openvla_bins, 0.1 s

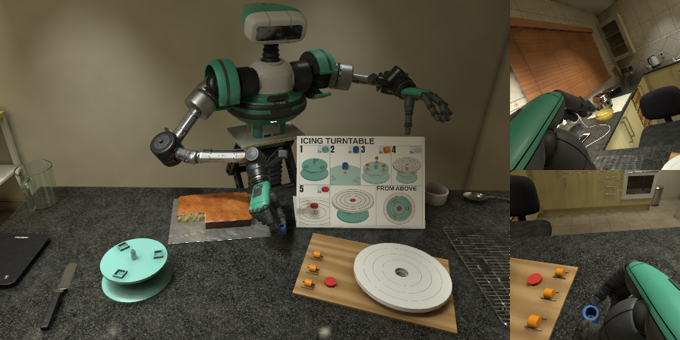R 76 161 1147, 55 82 16, -41 43 -80, 9, tips 15 30 124, 15 63 125, 7 45 63, -10 43 56, -22 41 51. L 476 -129 1114, 4 97 -23, -38 23 90, 96, tips 15 12 123, 21 -106 124, 4 -106 125, -13 -107 122, -28 -104 102. Base. Camera 787, 0 -88 -48

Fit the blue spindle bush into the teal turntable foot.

110 127 122 129 139 134 0 128 128 128 128 128 128 128 128 128 128 128 128 128 128 128 128 128 128 128 128 128 255 128 128 128 128 128 128 128 128 128 128 128 128 128 128 128 128 128 128
